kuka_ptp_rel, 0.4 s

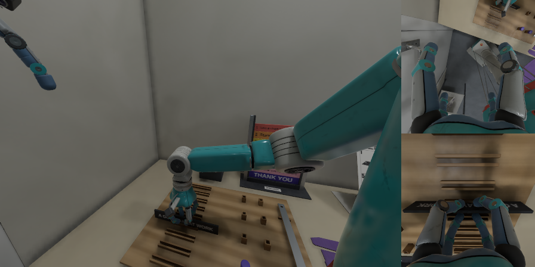R joints 29 36 -42 81 47 -82 51, 437 -292 43, -1 1 -100, 96 -29 -2, 24, tips 0 -18 124, 22 0 123, 0 19 124, -20 0 123. L joints 100 27 -66 86 -78 99 -9, 419 6 465, 0 0 -100, 0 -100 0, 126, tips 0 73 123, 73 0 123, 0 -73 123, -73 0 123. Torso joints 595. Base. Head -46 17. Camera 141 -67 455, 66 -68 -30, -72 -70 0

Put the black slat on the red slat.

R: PTP_REL {A1 0.04, A2 -0.29, A3 -0.11, A4 -0.59, A5 -0.14, A6 0.34, A7 -0.19}
R: GRIP(6.4)
R: SET_thumb({thumb_x 0.0, thumb_y 6.7, thumb_z 0.1})
R: SET_index({index_x -5.1, index_y 0.0, index_z 0.2})
R: SET_middle({middle_x 0.0, middle_y -6.2, middle_z 0.2})
R: SET_ring({ring_x 6.2, ring_y 0.0, ring_z 0.1})
